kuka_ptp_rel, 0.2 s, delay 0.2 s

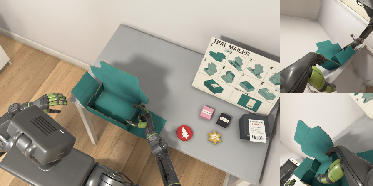R joints 15 56 -48 106 8 20 124, 427 -109 880, -1 100 -5, 100 1 9, 68, tips 18 7 124, 23 89 126, 7 90 125, -10 41 63, -22 40 57. L joints -34 35 17 109 141 -56 -104, 321 247 833, 51 -68 -53, -33 41 -85, 83, tips 16 2 124, 21 -97 125, 4 -95 125, -12 -95 122, -28 -95 107. Torso joints 375. Base. Camera -74 -373 2136, 44 20 -88, 43 -90 1

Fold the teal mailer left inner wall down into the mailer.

R: PTP_REL {A1 0.09, A2 0.07, A3 -0.03, A4 0.02, A5 0.03, A6 -0.01, A7 0.08}
R: GRIP(69.6)
R: SET_little({little_x 0.5, little_y -0.5, little_z 1.1})
L: PTP_REL {A1 6.19, A2 0.92, A3 -3.65, A4 -2.46, A5 -1.39, A6 0.34, A7 2.51}
L: GRIP(76.9)
L: SET_thumb({thumb_x -0.1, thumb_y 3.7, thumb_z -0.6})
L: SET_middle({middle_x 0.0, middle_y 1.1, middle_z 0.0})
